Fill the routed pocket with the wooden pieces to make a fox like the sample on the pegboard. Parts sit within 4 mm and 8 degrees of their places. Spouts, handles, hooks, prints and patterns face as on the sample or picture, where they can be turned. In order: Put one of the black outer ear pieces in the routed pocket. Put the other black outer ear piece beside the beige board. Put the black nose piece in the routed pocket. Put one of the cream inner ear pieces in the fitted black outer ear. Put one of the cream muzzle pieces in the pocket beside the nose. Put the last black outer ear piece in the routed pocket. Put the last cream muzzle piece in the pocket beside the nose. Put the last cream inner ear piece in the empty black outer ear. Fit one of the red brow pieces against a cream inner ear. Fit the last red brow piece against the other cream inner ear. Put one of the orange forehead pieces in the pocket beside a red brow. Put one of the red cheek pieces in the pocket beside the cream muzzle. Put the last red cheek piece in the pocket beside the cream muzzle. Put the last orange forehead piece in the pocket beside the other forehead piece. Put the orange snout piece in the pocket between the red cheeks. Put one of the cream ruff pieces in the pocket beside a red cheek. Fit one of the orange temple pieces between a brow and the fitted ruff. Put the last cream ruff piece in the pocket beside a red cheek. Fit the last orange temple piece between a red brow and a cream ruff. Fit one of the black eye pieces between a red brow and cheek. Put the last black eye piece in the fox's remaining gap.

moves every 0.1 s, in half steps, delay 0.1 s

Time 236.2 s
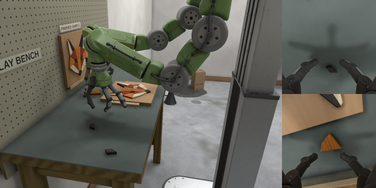C524 R443598510501600501456501410126t518402631i518604628m482531647r482467647e520541511 L460597444501600501593500463126t518598631i518397628m482469647r482531647e530558423

R504498501498498500500 L474504448498436502500
L484502467498458502500
L495500485498480500500
L499498494
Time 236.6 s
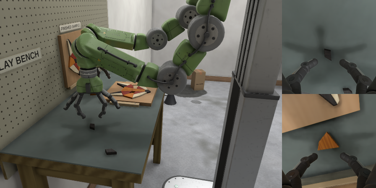C524 R442598509500600500457500410126t518402631i518604628m482531647r482467647e520540511 L454598433500600501599500511126t518598631i518397628m482469647r482531647e527558420

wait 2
L502498502
hold
R502498502 L503498503
R503498503
